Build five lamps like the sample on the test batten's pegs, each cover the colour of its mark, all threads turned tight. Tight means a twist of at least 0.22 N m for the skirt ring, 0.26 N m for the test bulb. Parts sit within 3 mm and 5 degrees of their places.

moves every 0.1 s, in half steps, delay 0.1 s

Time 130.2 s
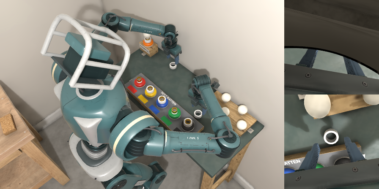C554 R538786429500600500564500423057e549725354 L513786513505600504564500423057e439708510

R499538502 L503538500
R499552502 L502552501
R499552502 L500552500
R500542500 L500542500
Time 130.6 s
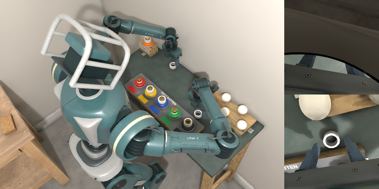C554 R538794429500600500564500423057e548729355 L514794514505600504564500423057e441713509

R501528498 L500526500
L500512500
R500504500 L500504500
hold
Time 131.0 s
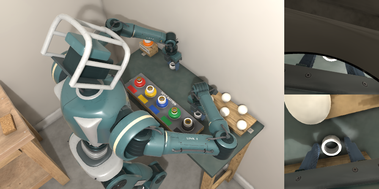C554 R538799429500600500564500423057e548731355 L514799513505600504564500423057e442715508

R500500500500500500477 L500500500502500501477
hold
L500498500500500500500
hold
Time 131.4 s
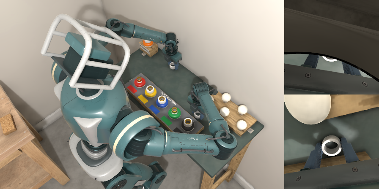C554 R538799429500600500564500423040e548731355 L514799513505600505564500423040e442715508

hold
hold
L500500500500500500492
R500500500500500500490
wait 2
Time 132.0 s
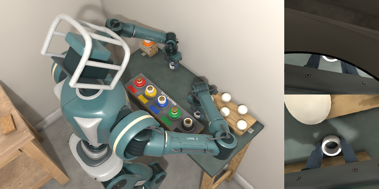C554 R538799429500600500564500423040e548731355 L514799513505600504564500423039e442715508

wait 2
R500484500500494500500 L498482499
R497466500500484500500 L493466496
R493446499500470500500 L473458483
R486432498499460502500 L452462470500498500500
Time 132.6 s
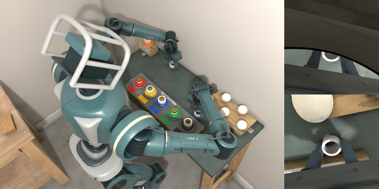C554 R537795429500600500570500428040e549728354 L512795513505600505564500423039e438711510

R467426499499450502500e510460501 L447468469500482500500e457462524
R447430495498444499500 L455478473500460500500e467470514
R428446492498442499500 L461484475499432502500e477478509
R415464492499444502500 L463486479499410502500e485482506
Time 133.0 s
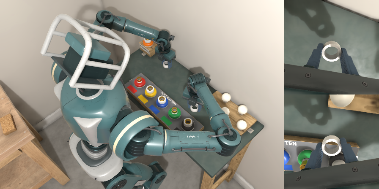C554 R529780428501600500591500459040e550721356 L502789506504600506578500437039e431705514

R414482491499446502500 L464486481500398500500e486480504
R420496490499452502500 L464488481500394500500
R437500494500462500500 L465486479498394499500
R454504496500474500500 L465486479498396499500
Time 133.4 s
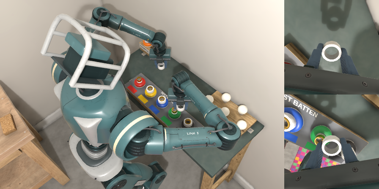C554 R514776426500600500600500492040e550720360 L495786503500600507600500497039e428702515

R477504496499486502500 L465484479500396500500
R493502499 L465486479499394502500e485482503
L467486477500394500500e481486505
L465486476500396500500e478486505
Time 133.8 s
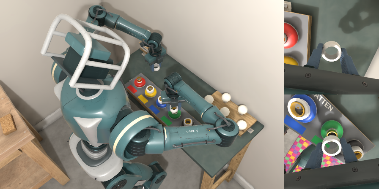C554 R508777425500600499600500505040e550721363 L488783498495600505574500567039e424699516

L464486478500396500500
L465486479500394500500
L467486477500394500500
L467486477500396500500
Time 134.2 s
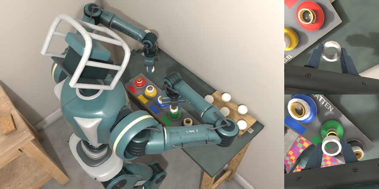C554 R508777426500600499600500505040e550721363 L480780493493600500497500600039e417697517

L467486477498396499500e465488505
L468486479498394499500e466486503
L470486477500394500500
L467488477499396502500
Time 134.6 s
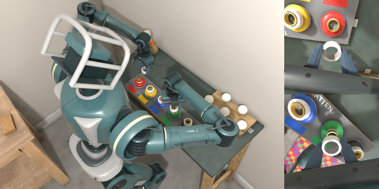C554 R508776426500600499600500505040e550721363 L474777489495600496435500576039e411695518

L467488477499396502500
L470490480500396500500e466492500
L474502484500398500500e472496500
L482514487500408500500e480504502
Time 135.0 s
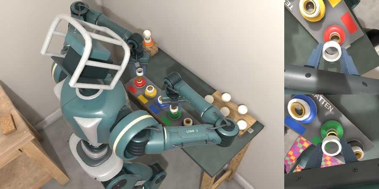C554 R508777426500600499600500505040e550721363 L467774484499600493401500510039e404694519

L489514494499444502500
L497506497500480500500
L500502500500496500500
hold
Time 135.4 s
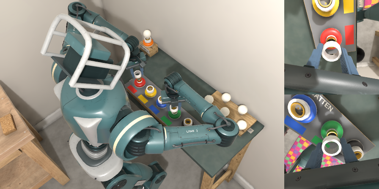C554 R508777426500600499600500505040e550721363 L464776482502600494405500468039e401695519

hold
R502504501
R502508504
R502510507501500498500
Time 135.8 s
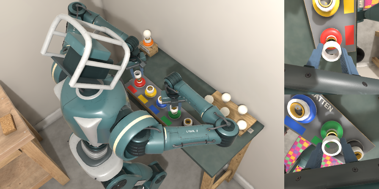C554 R508777426500600499600500505040e550721363 L464776482502600493406500467039e401695519

R502510507
R502510504
R502510504
R501510506
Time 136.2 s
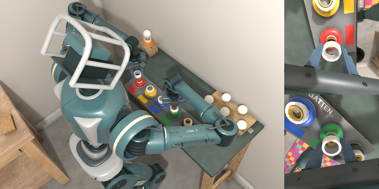C554 R508779427500600500600500505040e549722363 L464776482502600493406500467039e401695519

R501510506
R502512501
R501512498
R500510500
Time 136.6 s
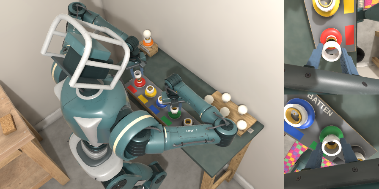C554 R508782428500600500600500505040e549723364 L464776482502600493406500467039e401695519

R500510500
R500512500
R500510500
R500508500
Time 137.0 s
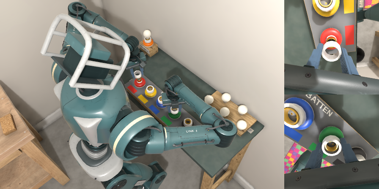C554 R508784428500600500600500505040e549724364 L464776482502600493406500467039e401695519

hold
hold
hold
L501504498
L503508497
